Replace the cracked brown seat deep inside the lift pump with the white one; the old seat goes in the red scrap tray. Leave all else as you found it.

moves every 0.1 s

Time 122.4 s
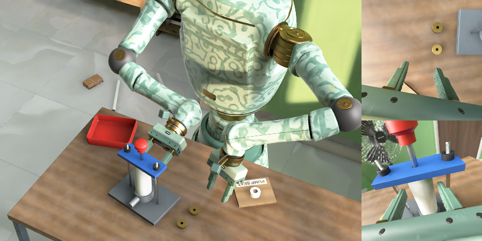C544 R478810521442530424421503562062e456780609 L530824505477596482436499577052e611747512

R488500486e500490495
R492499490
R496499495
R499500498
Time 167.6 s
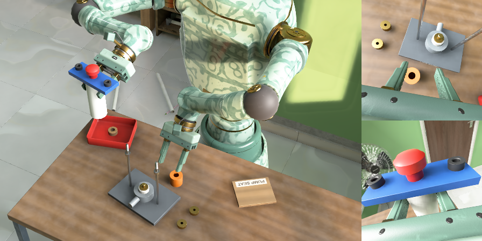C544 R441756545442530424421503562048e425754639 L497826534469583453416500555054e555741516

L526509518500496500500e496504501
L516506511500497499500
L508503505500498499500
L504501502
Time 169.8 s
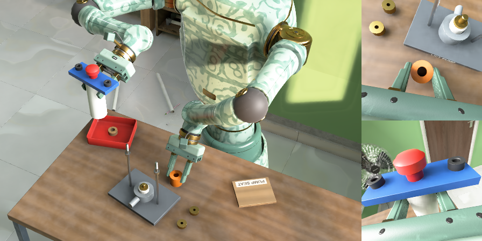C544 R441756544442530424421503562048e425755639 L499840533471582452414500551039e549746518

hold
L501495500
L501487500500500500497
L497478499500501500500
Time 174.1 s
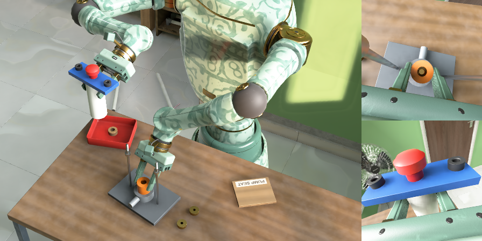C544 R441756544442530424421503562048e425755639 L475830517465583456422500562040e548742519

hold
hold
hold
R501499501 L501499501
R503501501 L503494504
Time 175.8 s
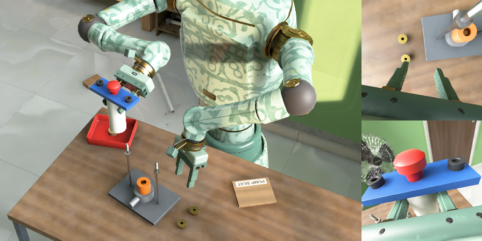C544 R455771543442530424421503562048e431764631 L508820513487598484449507586053e576732511

R514514499 L523516473509513490500e514518495
R516515497 L517521478509513490500e501517497
R518516494 L511523484508512492500
R517516493 L506522492505508495500
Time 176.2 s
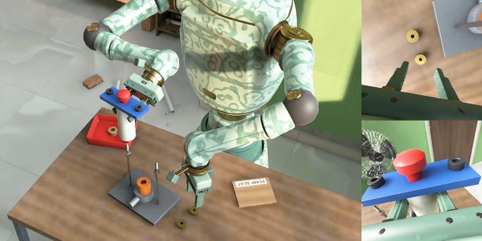C544 R461777542442530424422503562048e435769626 L514828505497600497464501593053e579739510

R518516492500499501500 L503517497502504497500
R518515490 L501509500
R518515489
R517514488 L500500500500500500500
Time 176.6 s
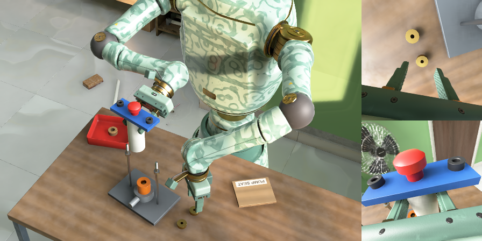C544 R468784537442529424421503561048e441774621 L514833504500600500467500595053e577742509

R517515489
R517515489
R517514489
R515512490
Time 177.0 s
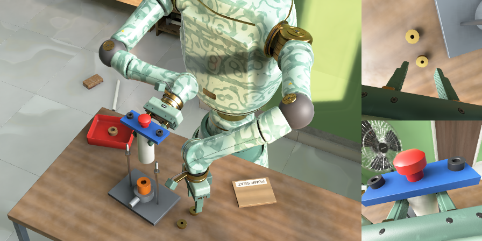C544 R476792531442530424421503561048e448777615 L514833504500600500468500595053e577742509

R513510491
R510509491
R507507491
R503505491
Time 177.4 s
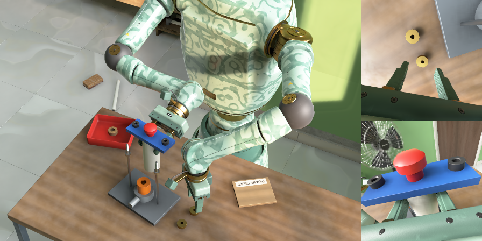C544 R480796526442530424421503561048e453779611 L514833504500600500468500595053e577742509

R501503492
R499502493
R498501493
R497500493e499493495
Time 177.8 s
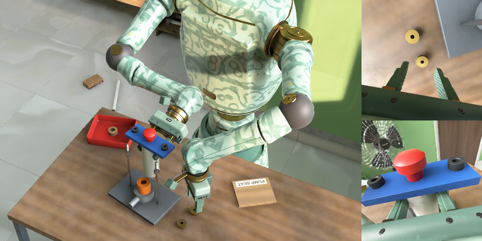C544 R479798522442530424421503561048e454777610 L514833504500600500468500595053e577742509

R496499493
R495498493
R495498494
R495499494
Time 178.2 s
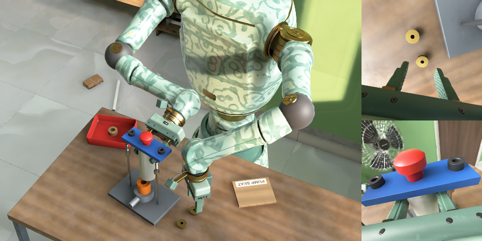C544 R477798519442530424421503561048e454775608 L514833504500600500467500595053e577742509

R495499494
R495499494
R495498494
R496498495
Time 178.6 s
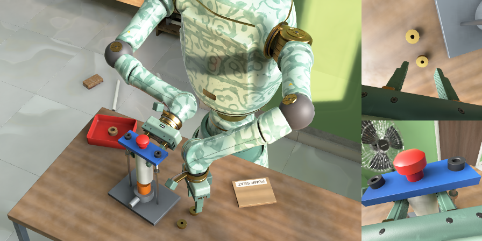C544 R474798516442530424421503561048e454773608 L514833504500600500467500595053e577742509

R498498497
R499499499
R499499500
hold
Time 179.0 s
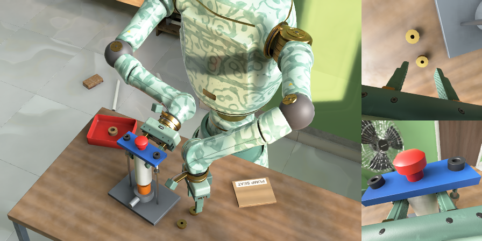C544 R474798515442530424421503561048e454773607 L514833504500600500468500595053e577742509

R500498500
hold
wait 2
R500500502
R500501502
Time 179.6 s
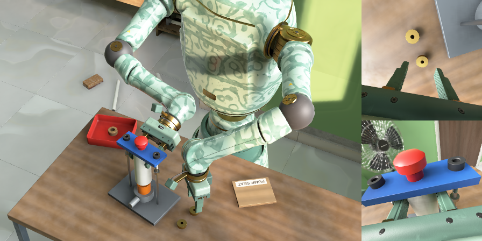C544 R474798515442530424421503561048e454773607 L514833504500600500468500595053e577742509

R500502502
R501504501
R501504501
R501504501
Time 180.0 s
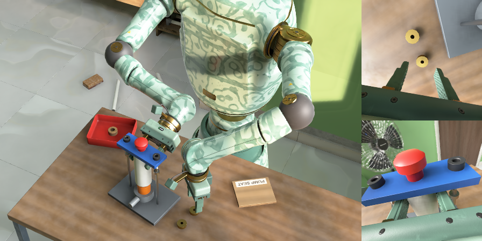C544 R474800515442530424421503561048e454773608 L514833504500600500468500595053e577742509

R500504501
R500504501
R501504500
R501505500
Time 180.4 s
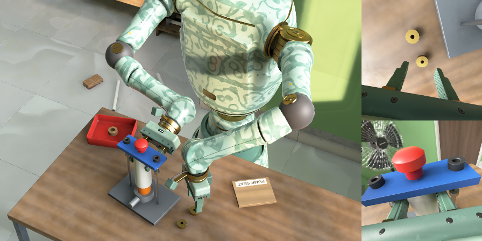C544 R474802515442530424421503561048e454774608 L514833504500600500468500595053e577742509

R501505501
R500504501
R500504501
R501504501
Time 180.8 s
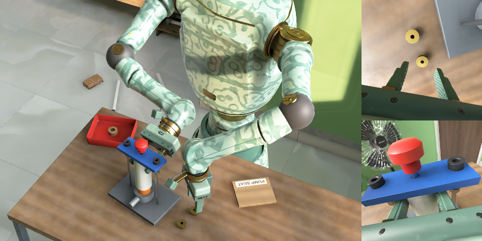C544 R474804515442530424421503561048e455776608 L514833504500600500468500595053e577742509

R501504501
R500504501
R500505501
R500505500
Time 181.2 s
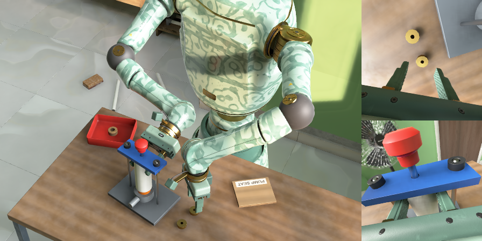C544 R474806515442530424421503561048e455777608 L514833504500600500468500595053e577742509

R501504500
R501504501
R501504501
R501504500
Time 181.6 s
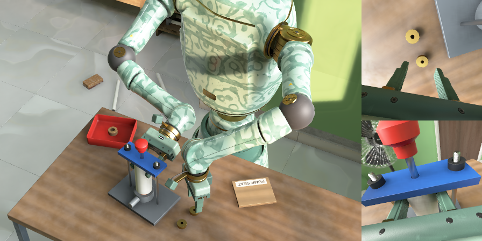C544 R474809515442530424421503561048e456778608 L514833504500600500468500595053e577742509

R501504500
R500504501
R500502501
hold
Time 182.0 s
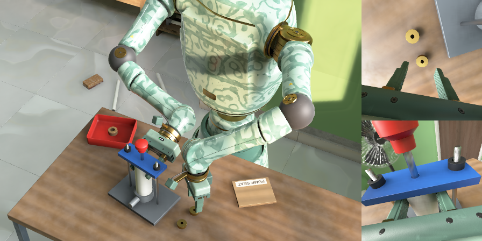C544 R474810515442529424421503561048e456778608 L514833504500600500467500595053e577742509

R500499500500500500500
hold
R500499501
hold
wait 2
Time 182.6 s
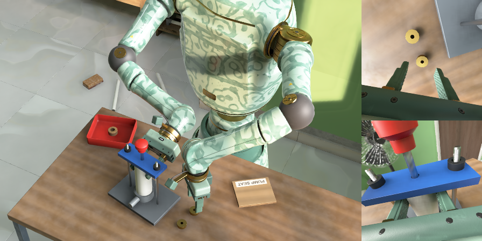C544 R474810515442530424421503561048e456778608 L514833504500600500468500595053e577742509

R500500500500500500516 L500499500500500500487
hold
hold
R501499501
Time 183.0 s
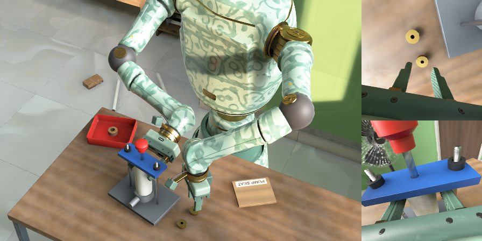C544 R474810515442530424421503561064e456778608 L514833504500600500468500595040e577742509

L501500501
R505500507 L501506501500502500500
R510500514 L500514501500505500500
R515499519 L500520501500505500500
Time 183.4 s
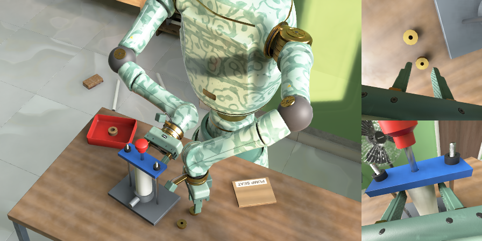C544 R477810519442530424421503561064e456780609 L514837504500600500472500596040e576744509

R516499522 L500522501
R512498529 L500519501500501500500
R505496535 L500513501
R495495542e482512523 L500507501
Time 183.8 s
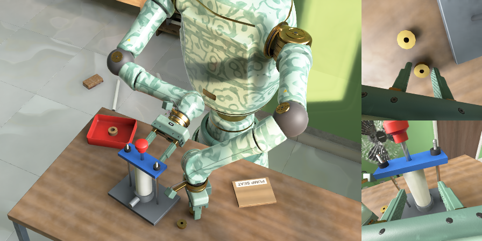C544 R481810530442530424421503561064e454786615 L514844504501600500473500596040e574749509

R486493546e476509529 L500503500
R482492546501501500500e475508533
R482492544
R486493535
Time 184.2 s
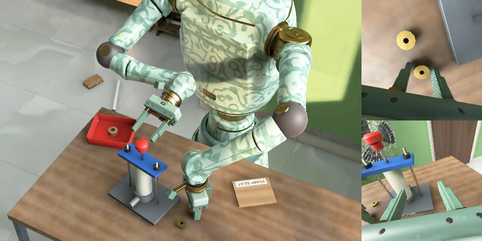C544 R474806550442531424421503561064e443790628 L514845504500600500473500596040e574750509

R491496524
R494498514
hold
hold
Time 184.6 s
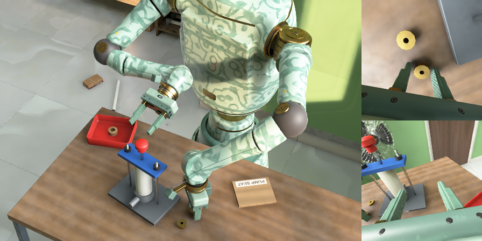C544 R471805557442530425421503562064e440791634 L514845504501600500473500596040e574750509

hold
R500499501 L500499500500500501486
hold
L501500501500500500500
hold
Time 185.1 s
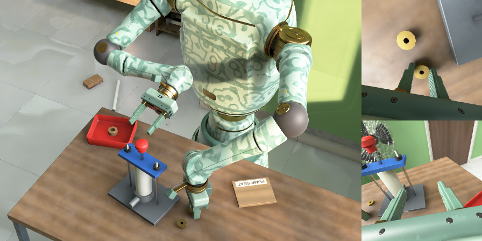C544 R471805557442530425421503562064e440791634 L514845504500600500473500596029e574750509

L500496501
L500487500500500500496
L501478500500494500500
L502474501500480500500
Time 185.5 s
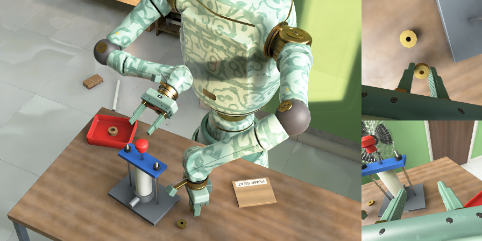C544 R471805557442530425421503562064e440791634 L514840504500600500470500595029e576747509

L503470502500466500500
L505463502500455500500
L505456502501450500500
L502452503501449500500e510475503
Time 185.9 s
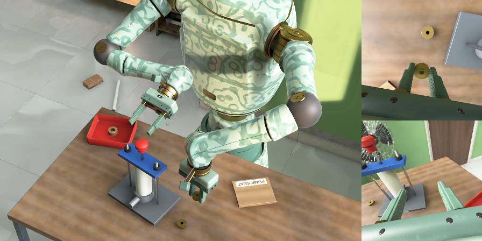C544 R471805557442530425421503562064e440791634 L516825505499600500420500560029e582740509

L497451504501449500500e504475504
L490451504500449499500
L484453504500449499500
L478455504500449500500
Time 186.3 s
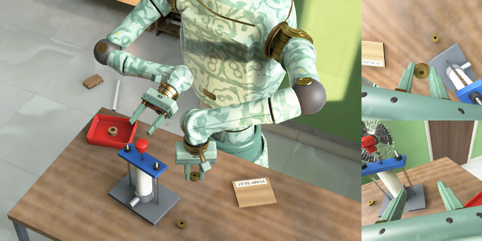C544 R471805557442530425421503562064e440791634 L512804506500600499401500487029e582730511

L473460505501449501500
L468466505501449501500
L467473505500450500500
L465480505500448500500
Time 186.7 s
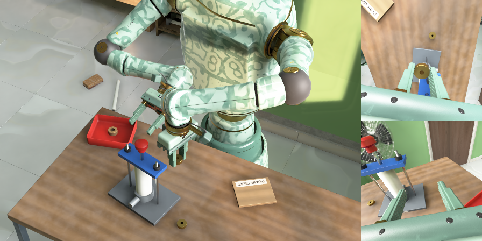C544 R471805557442530425421503562064e440791634 L499789508500600500438500422029e571724514

L468486505500449500500
L475493504500451501500
L483496502500456501500
L490499501500467501500
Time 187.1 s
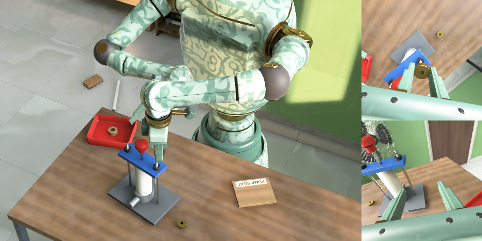C544 R471805557442530425421503562064e440791634 L488785510500600500506500400029e559724518

L496500501500479500500
L499499501500491500500
L500499501500497500500
hold
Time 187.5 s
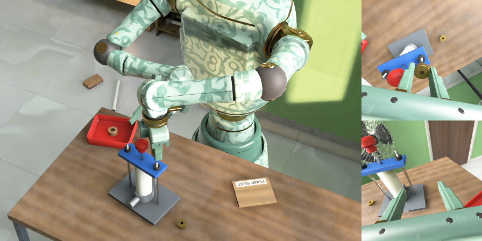C544 R471805557442530425421503562064e440791634 L486785510500600500525500403029e558725518

hold
hold
L501500500
L501502501
L500504501
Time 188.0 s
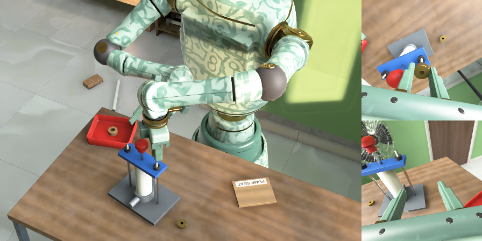C544 R471805557442530425421503562064e440791634 L487786510500600500525500403029e558725518

L500504501
L500504501
L501505501e500500500
L501505500
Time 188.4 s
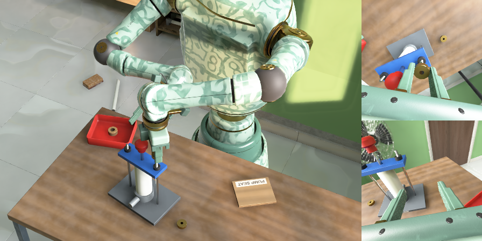C544 R471805557442530425421503562064e440791634 L487788510500600500525500403029e558726518

L500504500
L500505500
L500505501
L501505501
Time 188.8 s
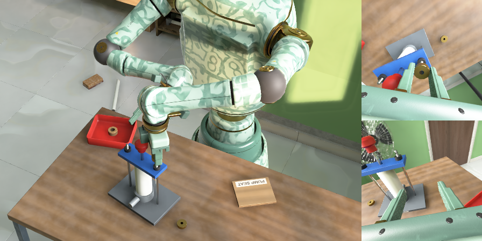C544 R471805557442530425421503562064e440791634 L486790510500600500525500403029e558727518

L501504501
L500504500
L500504500
L500505501
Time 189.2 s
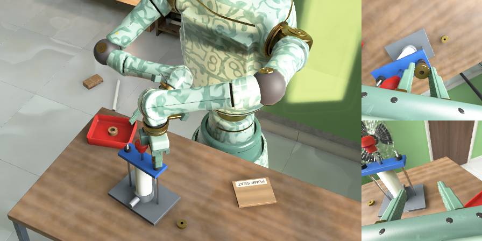C544 R471805557442530425421503562064e440791634 L486793510500600500525500403029e558728517

L500505501
L500504500
L501505500
L501505500
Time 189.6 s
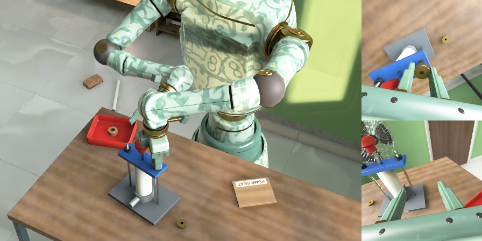C544 R471805557442530425421503562064e440791634 L486795510500600500525500403029e558729517

L501505501
hold
L501499501500500500500
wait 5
L502499500500522500500
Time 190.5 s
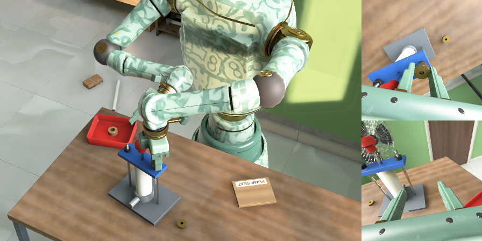C544 R471805557442530425421503562064e440791634 L486796510500600500521500402029e558730517

L502499500500545500500
L502499500499553500500
L502499500499554500500
L502499500499554500500
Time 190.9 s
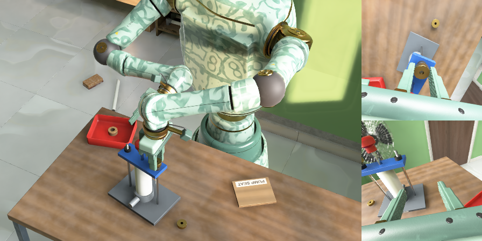C544 R471805557442530425421503562064e440791634 L486796510499600500446500416029e558729517

L502499500499554500500
L502499500499554500500
L502499500499554500500
L502499500499554500500
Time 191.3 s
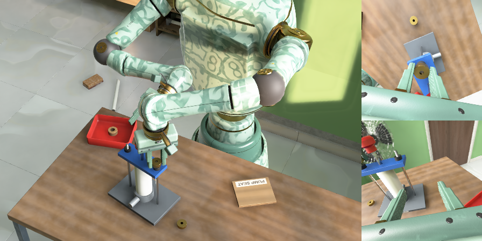C544 R471805557442530425421503562064e440791634 L486796510499600501402500481029e558729517

L502499500499554500500
L502499500499554500500
L502499500499554500500
L502499500499554500500
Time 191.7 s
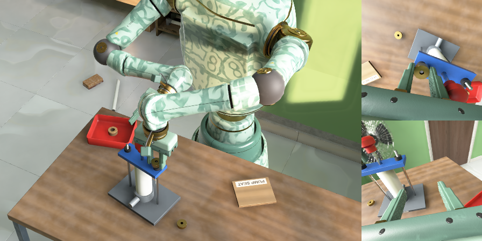C544 R471805557442530425421503562064e440791634 L486796510500600501412499548029e557728517

L502499500499554500500
L502499500499554500500
L502499500499555500500
L502499500499555500500
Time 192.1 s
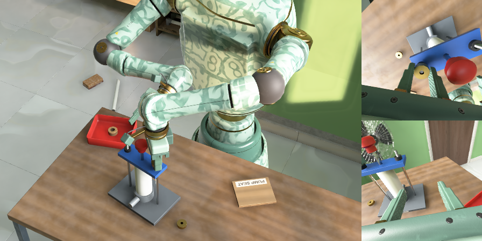C544 R471805557442530425421503562064e440791634 L486796510499600500484500599029e557728518

L502499500499554499500
L502499500499554499500
L502499500499555500500
L502499500499554500500
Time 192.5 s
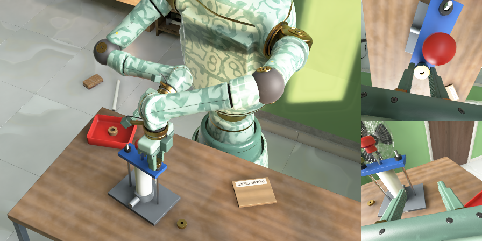C544 R471805557442530425421503562064e440791634 L486796510499600500561500579029e557727518

L502499500499554500500
L502499500499554500500
L502499500499554500500
L502499500499554500500
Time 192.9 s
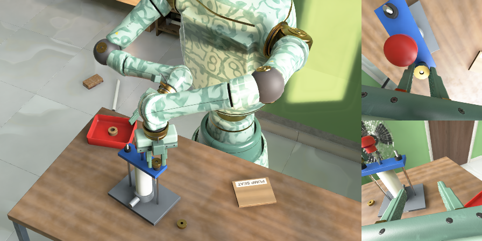C544 R471805557442530425421503562064e440791634 L486796510500600500599500512029e557727518

L502499500499550500500
L502499500499532500500
hold
L502499500500502500500
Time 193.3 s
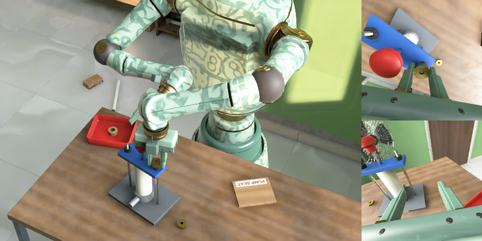C544 R471805557442530425421503562064e440791634 L486796510499600500597501474029e557727518

hold
hold
L501499500
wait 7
L501499500500500500510
L501499500500500500506
